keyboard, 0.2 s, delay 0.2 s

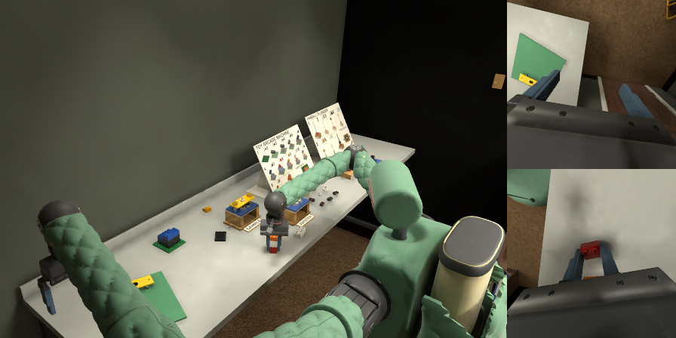R 98 992 1363, 0 100 0, -100 0 5, 30. L -410 692 754, 0 100 0, -64 0 -77, 110. Base. Camera 1009, 1 43 90, 100 -2 0

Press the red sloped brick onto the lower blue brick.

R> a6 r26 w1 q1 x13
